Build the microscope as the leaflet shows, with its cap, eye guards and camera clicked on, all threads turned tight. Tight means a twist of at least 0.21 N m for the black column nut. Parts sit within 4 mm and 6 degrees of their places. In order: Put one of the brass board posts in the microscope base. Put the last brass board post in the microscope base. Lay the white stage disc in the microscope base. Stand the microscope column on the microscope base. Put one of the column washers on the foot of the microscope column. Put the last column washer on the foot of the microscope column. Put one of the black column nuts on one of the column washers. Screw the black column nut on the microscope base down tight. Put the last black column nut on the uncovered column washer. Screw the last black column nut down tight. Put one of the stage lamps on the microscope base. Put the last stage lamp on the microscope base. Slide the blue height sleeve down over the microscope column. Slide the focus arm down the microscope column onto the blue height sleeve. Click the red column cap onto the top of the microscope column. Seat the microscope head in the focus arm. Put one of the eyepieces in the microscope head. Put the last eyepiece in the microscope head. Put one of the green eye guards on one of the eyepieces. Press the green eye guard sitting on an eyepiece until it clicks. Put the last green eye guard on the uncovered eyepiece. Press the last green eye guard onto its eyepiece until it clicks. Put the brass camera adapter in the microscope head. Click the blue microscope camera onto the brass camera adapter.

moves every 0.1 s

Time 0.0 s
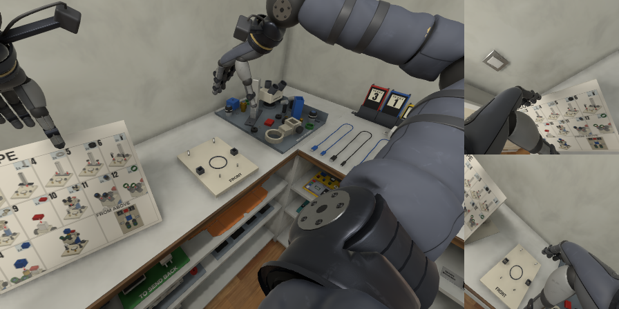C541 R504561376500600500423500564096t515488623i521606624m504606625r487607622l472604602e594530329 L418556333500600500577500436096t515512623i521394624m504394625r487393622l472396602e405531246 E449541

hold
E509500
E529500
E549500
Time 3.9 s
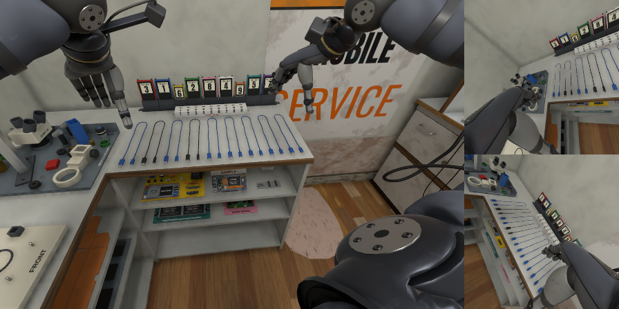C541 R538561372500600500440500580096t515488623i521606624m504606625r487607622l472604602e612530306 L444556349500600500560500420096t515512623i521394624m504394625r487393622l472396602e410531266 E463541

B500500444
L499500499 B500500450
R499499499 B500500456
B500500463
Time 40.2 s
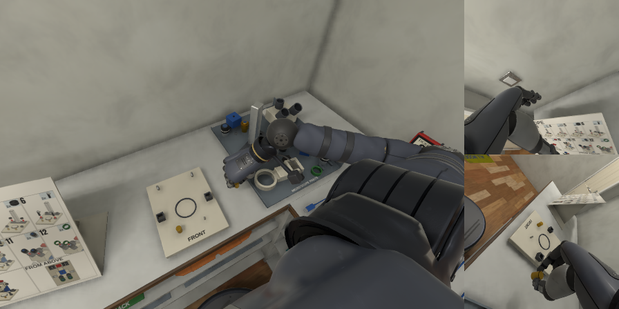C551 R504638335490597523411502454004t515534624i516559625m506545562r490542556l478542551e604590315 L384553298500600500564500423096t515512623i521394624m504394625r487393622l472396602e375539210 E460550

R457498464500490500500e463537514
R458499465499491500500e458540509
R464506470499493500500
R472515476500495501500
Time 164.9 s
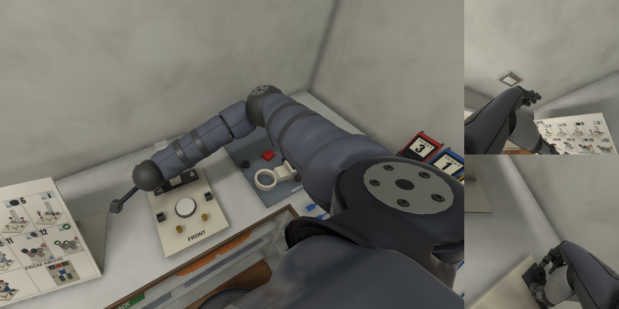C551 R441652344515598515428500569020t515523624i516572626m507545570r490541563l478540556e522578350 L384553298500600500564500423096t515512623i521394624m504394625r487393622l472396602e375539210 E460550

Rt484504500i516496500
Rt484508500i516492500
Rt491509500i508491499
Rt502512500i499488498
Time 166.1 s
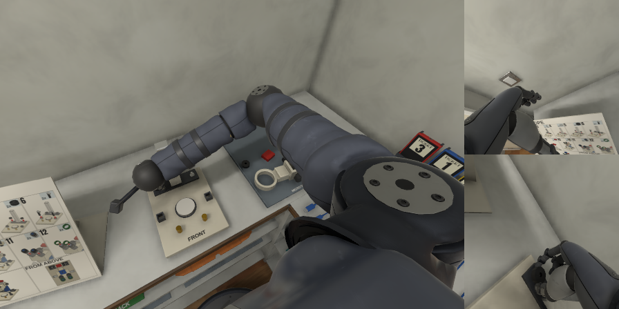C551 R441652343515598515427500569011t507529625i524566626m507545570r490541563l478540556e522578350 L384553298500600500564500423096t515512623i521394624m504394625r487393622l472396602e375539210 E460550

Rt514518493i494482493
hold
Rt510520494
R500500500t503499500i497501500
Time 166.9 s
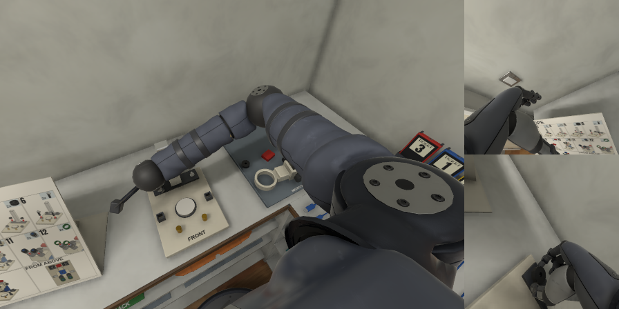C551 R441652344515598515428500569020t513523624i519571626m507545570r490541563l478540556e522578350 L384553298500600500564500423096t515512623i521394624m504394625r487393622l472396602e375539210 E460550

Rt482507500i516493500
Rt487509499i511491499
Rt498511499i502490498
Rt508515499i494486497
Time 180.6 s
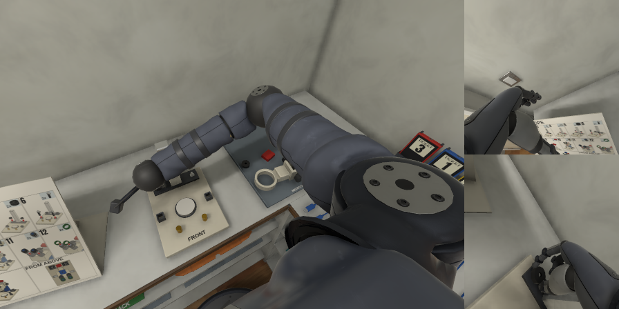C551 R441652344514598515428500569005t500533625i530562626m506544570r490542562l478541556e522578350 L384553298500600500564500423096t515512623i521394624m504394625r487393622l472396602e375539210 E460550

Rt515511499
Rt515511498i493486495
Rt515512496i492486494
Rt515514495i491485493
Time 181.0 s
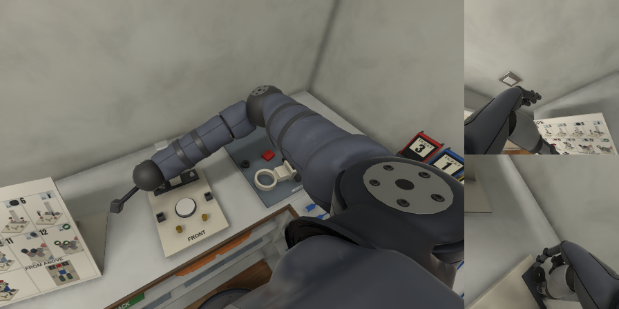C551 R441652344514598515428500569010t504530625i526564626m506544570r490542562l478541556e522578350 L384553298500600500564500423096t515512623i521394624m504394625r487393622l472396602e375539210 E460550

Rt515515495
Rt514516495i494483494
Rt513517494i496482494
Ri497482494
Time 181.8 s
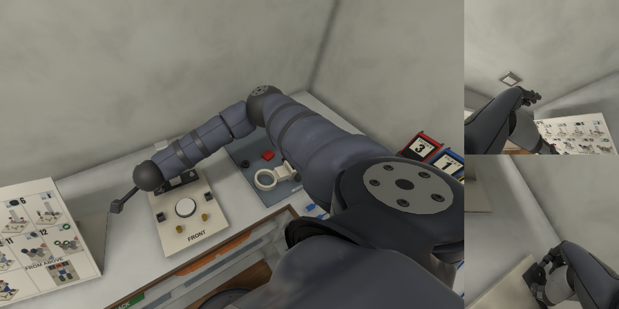C551 R441652344515598515428500569019t515524624i515571625m506544570r490542562l478541556e522578350 L384553298500600500564500423096t515512623i521394624m504394625r487393622l472396602e375539210 E460550

R500500500t489500500i511499500
Rt484506500i515495500
Rt485508500i514492500
Rt494510500i506491500
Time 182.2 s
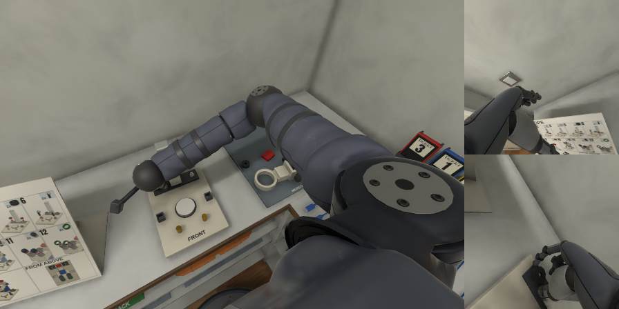C551 R441652344515598515428500569012t497528624i533566625m506544570r490542562l478541556e522578350 L384553298500600500564500423096t515512623i521394624m504394625r487393622l472396602e375539210 E460550

Rt505513500i497487498
Rt513517498i491483495
Rt516511499i491485495
hold
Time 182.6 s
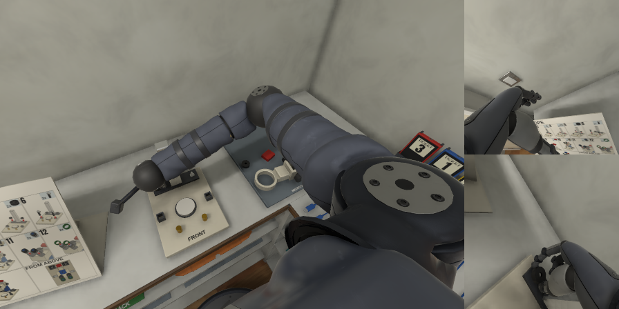C551 R441652343514598515427500569006t501533625i532562626m506544570r490542562l478541556e522578350 L384553298500600500564500423096t515512623i521394624m504394625r487393622l472396602e375539210 E460550

Rt515511498i491486494
Rt513512497i490485494
Rt514513496i490485493
Rt515514495i490484493
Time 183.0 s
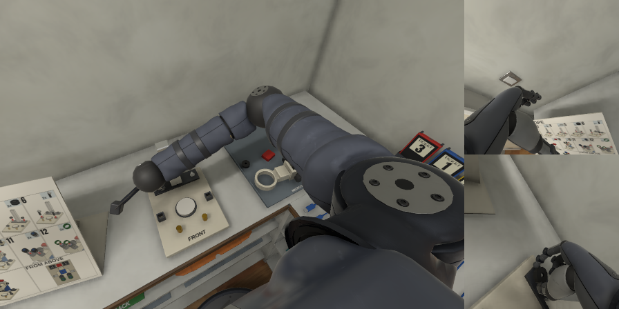C551 R440652343514598515427500568009t504531624i528564626m506544570r490542562l478541556e522578350 L384553298500600500564500423096t515512623i521394624m504394625r487393622l472396602e375539210 E460550

Rt515515495i490484493
Rt514516495
Rt510517494i495485495
Rt502517495
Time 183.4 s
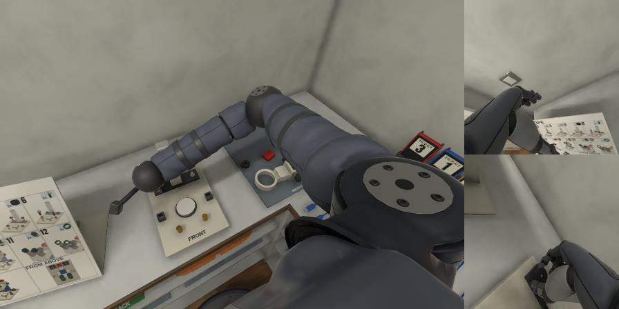C551 R440652343514598515427500568012t517529624i517567625m506544570r490542562l478541556e522578350 L384553298500600500564500423096t515512623i521394624m504394625r487393622l472396602e375539210 E460550

Rt500510497i499489497
Rt499498499i499500499
Rt499493500i499505500
hold
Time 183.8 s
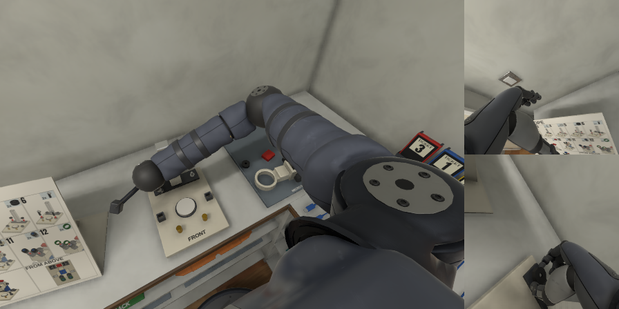C551 R441652344515598515427500569019t516524624i516570625m506544570r490542562l478541556e522578350 L384553298500600500564500423096t515512623i521394624m504394625r487393622l472396602e375539210 E460550

Ri499503500
hold
hold
R499500499 L499500499
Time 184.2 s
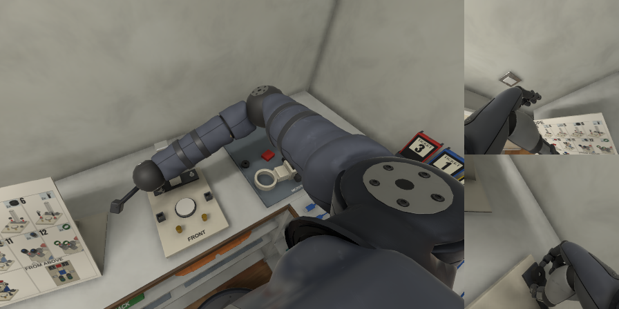C551 R441652344515598515428500569022t515522624i515572625m506544570r490542562l478541556e522578350 L384553298500600500564500423096t515512623i521394624m504394625r487393622l472396602e375539210 E460550

Rm500500502r500499502l500499501
R501500500r500500502l501499503
Rm500499503r500500502l500500502
Rt500498501i500502501m500500503r500500502 L501500500
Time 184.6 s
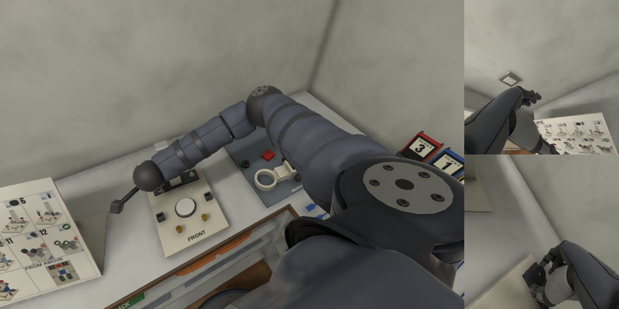C551 R441652343515598515428500569022t515522624i515573625m506544572r490542565l478540558e522578350 L383553298500600500564500423096t515512623i521394624m504394625r487393622l472396602e375539209 E460550

Rt499491502i500511502m500498512r500499501
Rt500483501i503518501m499511535r500499501
Rt500474499i507524499m498542548l501499501
Rt501479498i507521497m500556537
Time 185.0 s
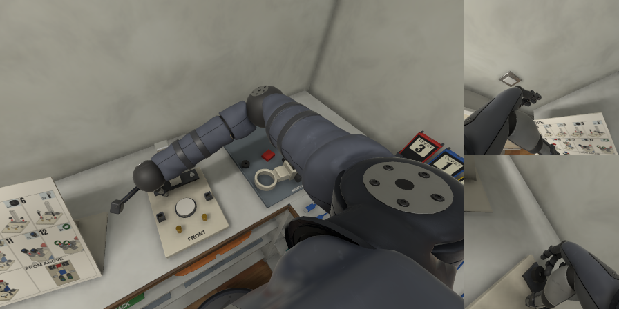C551 R440652344514598516428499569066t515499625i520597626m505563615r490540566l478540559e522578350 L384553298500600500564500423096t515512623i521394624m504394625r487393622l472396602e375539210 E460550

Rt500486498i505510499m501543515
Rt500492498i503504499m502528504
Ri501502499m501514499
hold
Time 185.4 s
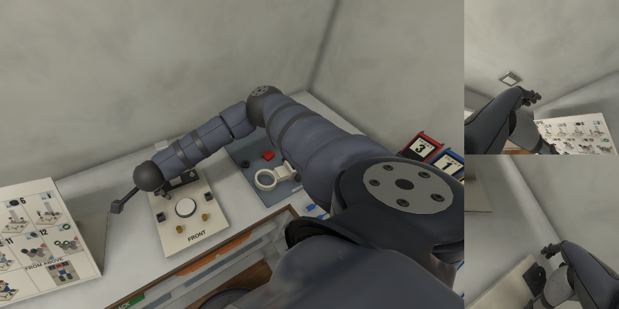C551 R441652343515598515428500569096t515488623i523604624m506604625r490540566l479539559e522578350 L384553298500600500564500423096t515512623i521394624m504394625r487393622l472396602e375539209 E460550

hold
R500499499500495499500t500504501i500498501m500498500
R499499499501491499500t500515501i500485501m500489500
R499499500501490499500t500516501i500484501m500487500
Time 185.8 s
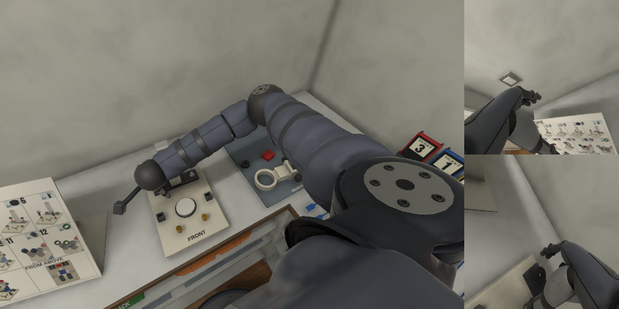C551 R440652343514597517422500563084t515498625i523595626m506599625r490540566l479539559e523577350 L384553298500600500564500423096t515512623i521394624m504394625r487393622l472396602e375539210 E460550

R499499499501490499500t500512500i500488500m500488500
Rt500512500i500488500m500488500e501494502
R500500499501498500500t500514500i500488500m500488500
Rt500512500i500488500m500488500
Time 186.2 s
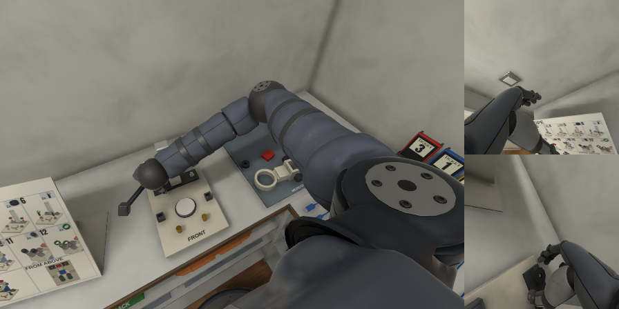C551 R440652343514597520418500557052t515515625i523579625m506583625r490540566l479539559e523576351 L384553298500600500564500423096t515512623i521394624m504394625r487393622l472396602e375539210 E460550

Ri500495500m500488500
Rt500502500i500495500m500490500
Rt500502500i500496500m500495500
Rt500503500m500497500
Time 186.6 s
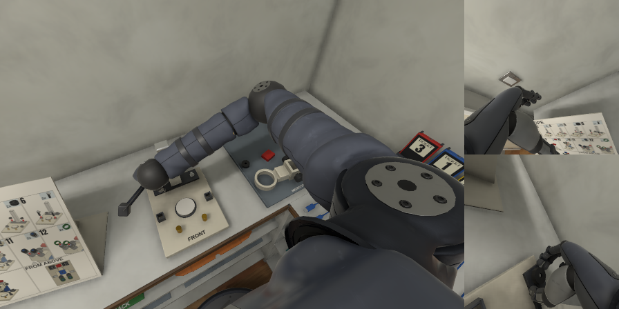C551 R440652343514597520418500557039t515519624i523573625m506573625r490540566l479539559e523576351 L384553298500600500564500423096t515512623i521394624m504394625r487393622l472396602e375539210 E460550

Rt499500500i501500500m500499500
Rt500507499i500496499m500496499r500500499
Rt500503500i500497500m500497500r500500501
Rt500511500i500489500m500490500r500500501
Rt500510500i500490500m500489500
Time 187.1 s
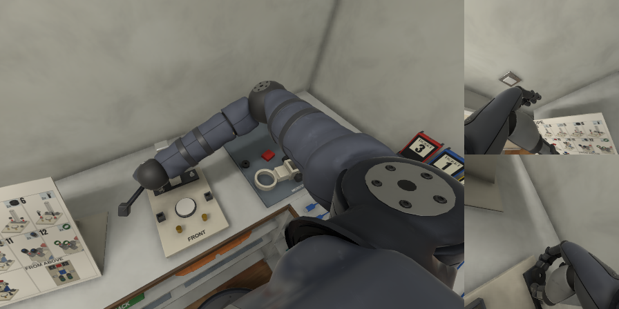C551 R440652343514597520418500557028t515525624i524567625m506567625r490540566l479539559e523576351 L384553298500600500564500423096t515512623i521394624m504394625r487393622l472396602e375539210 E460550

Rt500502500i500496500m500498500
Rt502516495i499495498m500495497r500500498l500500499
Rt503530488i498489495m499489493r500500497l500500497
Rt504537484i497484494m499484492r500500497l501500497
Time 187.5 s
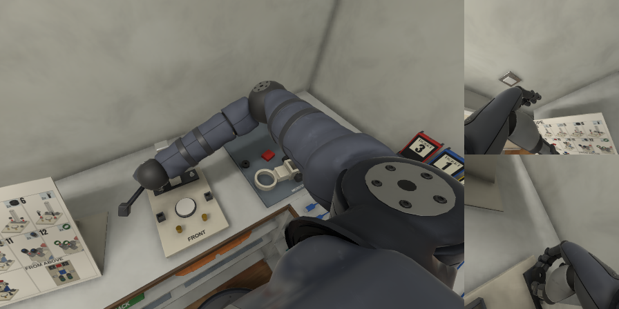C551 R440652343514597520418500557024t515527624i524566625m506566625r490540564l479539557e523576351 L384553298500600500564500423096t515512623i521394624m504394625r487393622l472396602e375539210 E460550

Rt504535485i497483494r500500497
Rt505536484i497480493m500482492r500500497l501501498
R499499500500504500500r500500497l500500498
R499499500500508500500r500500497l500500498
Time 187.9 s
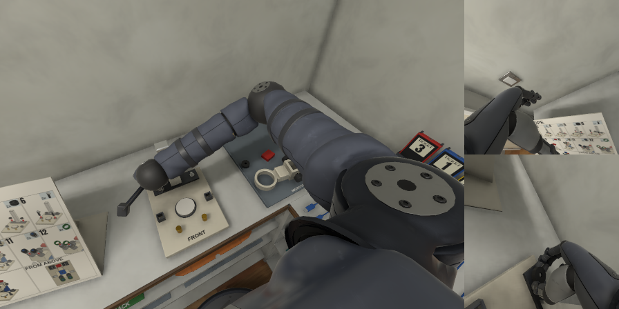C551 R440652343514597519420500560023t514528624i524565625m507566625r490540561l479540555e523576351 L384553298500600500564500423096t515512623i521394624m504394625r487393622l472396602e375539210 E460550

R499499500500509500500r500500497l500500498
R499499500500509500500
R499499501500510500500i497482494r500501498l500501498
R500499501500510500500
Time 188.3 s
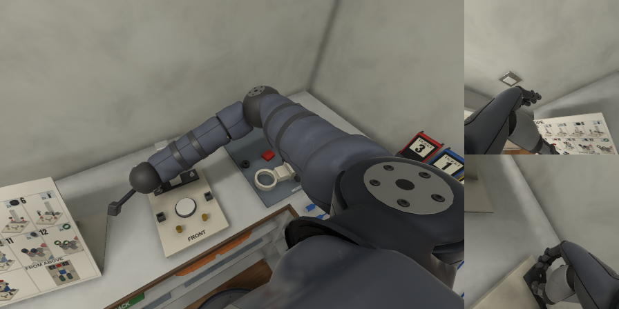C551 R440652343517597517429500570023t515528624i524564625m507566625r490541558l479540552e520578350 L384553298500600500564500423096t515512623i521394624m504394625r487393622l472396602e375539210 E460550

R500499501500510500500t505530489i498487496m498484494r500501498
R501500501500510499500l500501499
R501500502500510499500t506533487i498485495m498482493r499501499
R501500502500510500500t506536484i497484494m499480491l500501499
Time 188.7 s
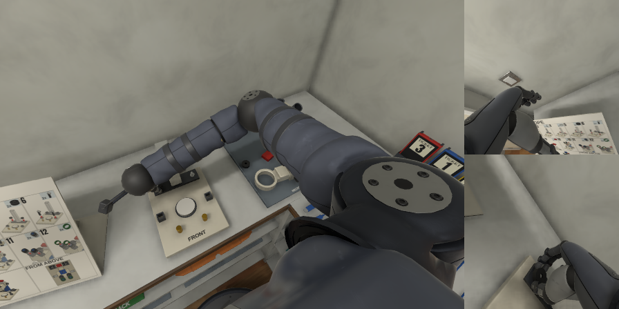C551 R440652343519597514439501579022t515528624i524564625m506566625r490542556l478541551e518580348 L384553298500600500564500423096t515512623i521394624m504394625r487393622l472396602e375539210 E460550

R501500502501510500500r499502499e492500497
R501500501501509500500
R502499501500506500500i498484494
hold
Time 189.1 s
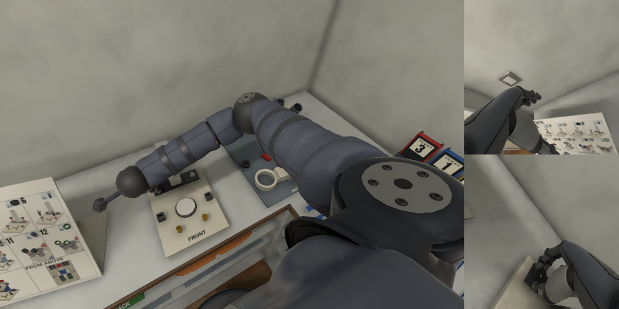C551 R440652343520597512447500585022t514528624i524563625m507566625r490543556l478542551e515580347 L384553298500600500564500423096t515512623i521394624m504394625r487393622l472396602e375539210 E460550

hold
L501499500
R501500500500500500500
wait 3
Rt506531488i497487496m499483493
Rt503514496i499494498m499493497
Rt500499500i500501500m500501500
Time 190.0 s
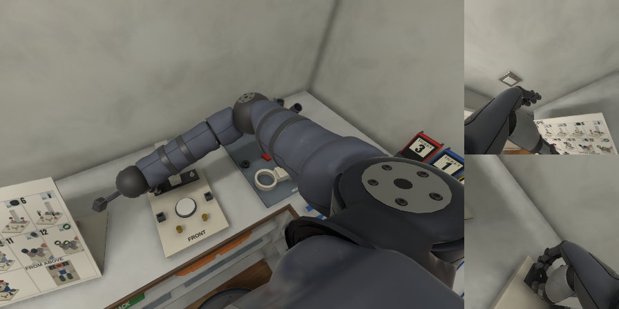C551 R440652343520597512447500585023t514527624i524564625m506567625r490543556l478542551e515580347 L384553298500600500564500423096t515512623i521394624m504394625r487393622l472396602e375539210 E460550

Rt500498500i500502500m500502500
Rt500497500i500503500m500502500
Rt500497500i500503500m500503500
Rt500495500i500506500m500505500r500498504l500499503
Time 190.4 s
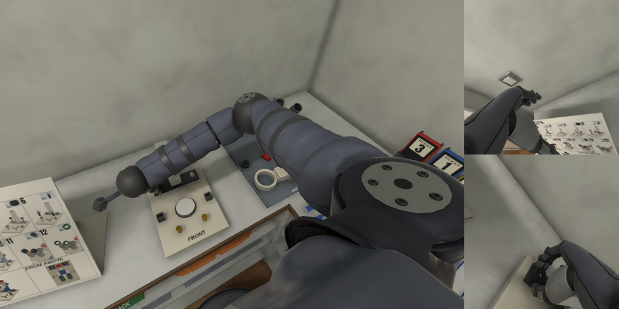C551 R440652343520597512448500585031t514524624i525568625m507571625r490543556l478542551e515580347 L383553298500600500564500423096t515512623i521394624m504394625r487393622l472396602e375539210 E460550

Rt501496500m500503500r500499504
Rt501498500i499503500m500501500r500498507l501498506
Rr500500504l501499503
Rr500501503
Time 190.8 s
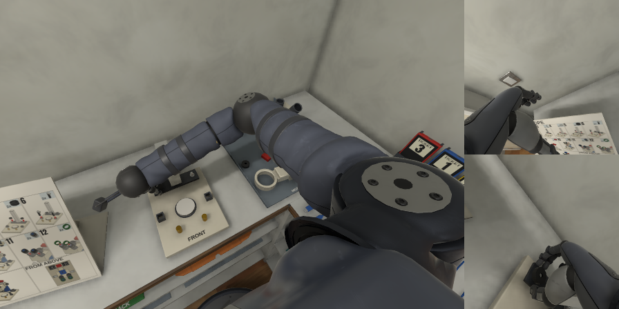C551 R440652343520597512448500585037t515521624i524572625m507573625r490541563l478540556e515580347 L383553298500600500564500423096t515512623i521394624m504394625r487393622l472396602e375539210 E460550

Rr500500502l500500502
Rr500500502
Rt500501500
Rr500499501l500500501
Rt500498500i500502500m500502500l501500501
R500499500500498500500t500498500r500499501
R501499501500496500500l501500501
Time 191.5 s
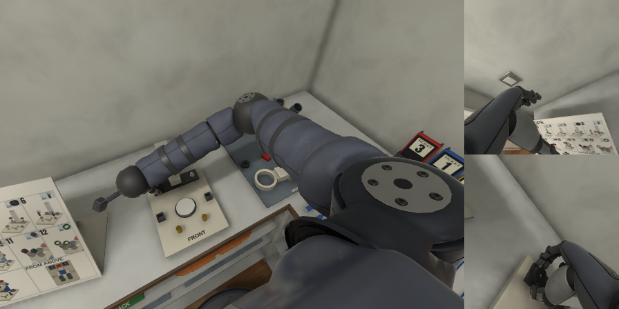C551 R440652343520597512447500585039t515520624i524573625m507574625r490540565l479540559e515580347 L383553298500600500564500423096t515512623i521394624m504394625r487393622l472396602e375539210 E460550

R501500501500495499500
R501500501500495499500
R501500500500495500500
R501500500500494500500
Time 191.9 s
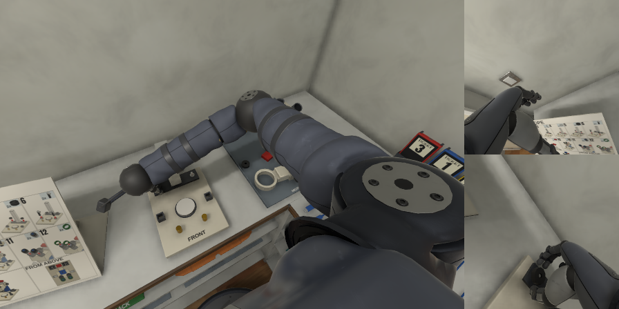C551 R440652343520597514441501580040t515520624i524574625m507575625r490540566l479540559e517579348 L383553298500600500564500423096t515512623i521394624m504394625r487393622l472396602e375539210 E460550

R501500500501494500500
R500500500501495500500
R500500500500495500500
R500500500500494500500
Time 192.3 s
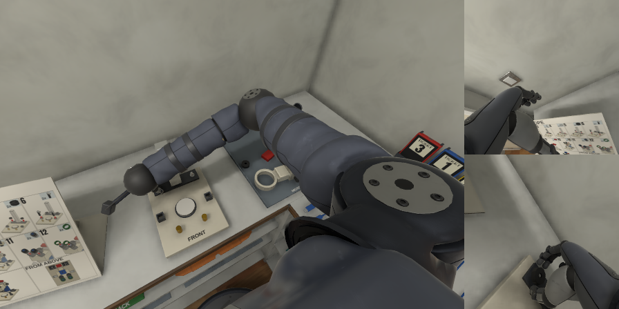C551 R440652344519597516434500575040t515520624i524574625m507575625r490540566l479540559e518579349 L383553298500600500564500423096t515512623i521394624m504394625r487393622l472396602e375539210 E460550

R501500499500494500500
R501500499500494500500
R500500500500495500500
R500500500500495500500
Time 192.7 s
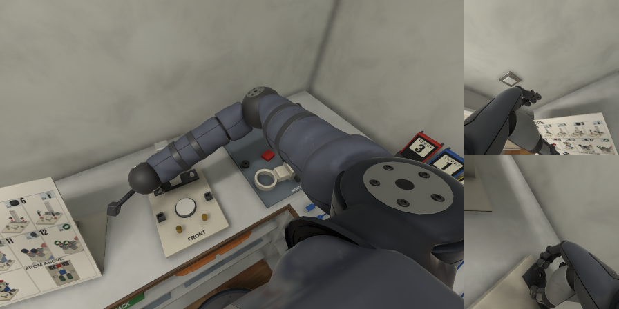C551 R440652343517597518428500569040t515520624i524574625m507575625r490540566l479540559e520578349 L383553298500600500564500423096t515512623i521394624m504394625r487393622l472396602e375539210 E460550

R500500500500494500500
R501499500500494500500
R501499500500495500500
R500500500500495500500e502495502
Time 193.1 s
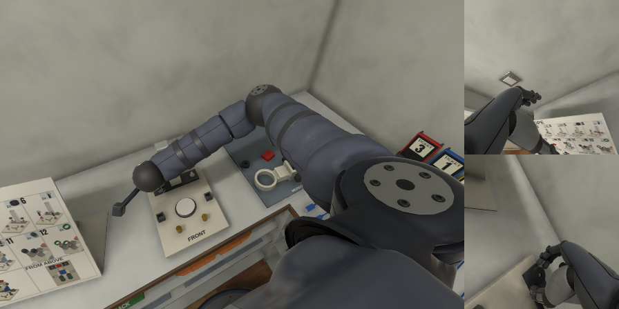C551 R440652343516597519422500563040t515520624i524574625m507575625r490540566l479540559e522577350 L383553298500600500564500423096t515512623i521394624m504394625r487393622l472396602e375539210 E460550

R500500500500494500500
R500500500500494500500
hold
hold
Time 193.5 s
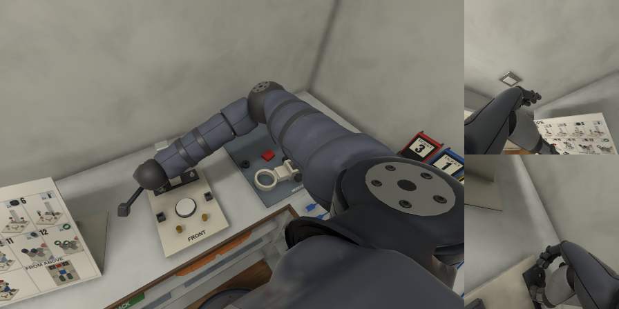C551 R440652344515597520418500557040t515520624i524574625m507575625r490540566l479540559e523576351 L383553298500600500564500423096t515512623i521394624m504394625r487393622l472396602e375539210 E460550

hold
Rt500502500i500498500m500497500
Rt500511500i500490500m500489500
Rt500512500i500489500m500488500
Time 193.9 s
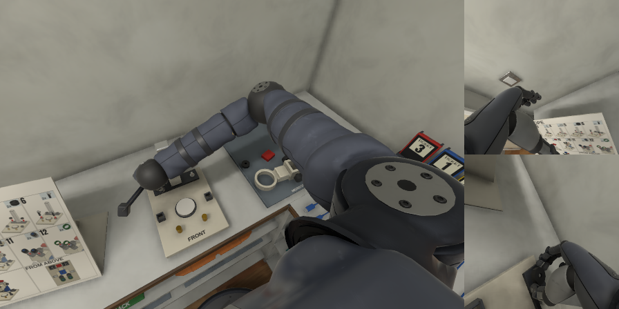C551 R440652343515597520418500557028t515525624i524568625m507568626r490540566l479540559e523576351 L383553298500600500564500423096t515512623i521394624m504394625r487393622l472396602e375539210 E460550

Rt500511500i500489500m500488500
Rt501506498i499498499m499498498
Rt502520493i498492497m499493495r500500498l500500498
Rt504533486i498486494m499486492r500500497
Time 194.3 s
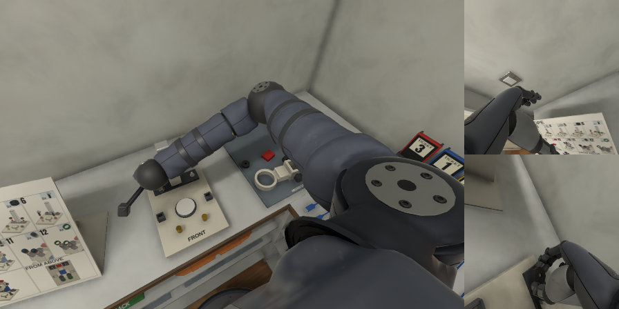C551 R440652343515597520418501557024t515527624i523566625m506565625r490540565l479540558e523576351 L383553298500600500564500423096t515512623i521394624m504394625r487393622l472396602e375539210 E460550

Rt504535485i498483494m499484493r500500497l501500497
Rt505536485i497481494m499483493r500500497
Rr500500497l501500498
Rr500500497l500500498
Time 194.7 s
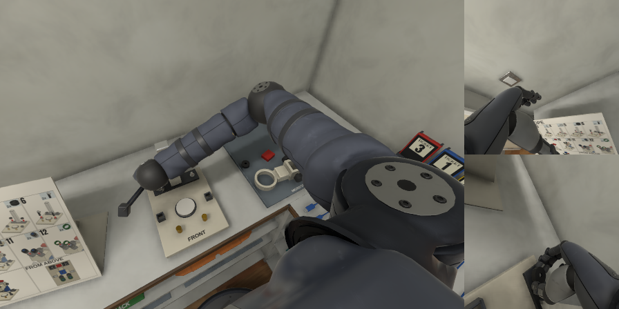C551 R440652343515597520418500557023t514528624i523566625m505564625r490540561l479540555e523576351 L383553298500600500564500423096t515512623i521394624m504394625r487393622l472396602e375539210 E460550

R500499501500503500500i498481493r500500497l500500498
R500499501500507500500
R500499501500509500500t505536484r500501497l500501498
R500499500500510500500
